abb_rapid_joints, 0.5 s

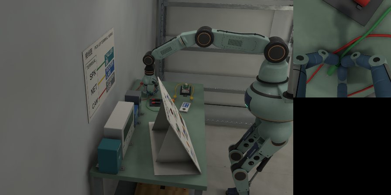R joints 5 71 45 -3 56 -11, 668 -68 1, 1 -5 -100, 99 14 0, 7, tips 0 -15 133, 5 3 133, -12 7 133. Torso joints 297. Base. Camera 416 1571 797, 14 -89 -44, -99 -17 1
MoveAbsJ [4.6,71.3,45.1,-2.8,56.3,-11.3], vmax, fine, tool0;
g_MoveTo 7.3;
Set_thumb [0.0,-14.8,132.6];
Set_index [5.1,3.3,133.3];
Set_middle [-12.0,7.4,132.5];
Set_torso [296.9];
Set_base [0.0,0.0,0.0];

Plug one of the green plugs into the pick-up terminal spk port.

MoveAbsJ [4.6,71.4,45.1,-2.8,56.3,-11.3], vmax, fine, tool0;
g_MoveTo 0.0;
Set_thumb [0.0,-9.7,130.4];
Set_index [-0.8,-0.5,128.4];
Set_middle [-6.8,3.3,129.4];
Set_base [-0.1,-0.1,0.0];
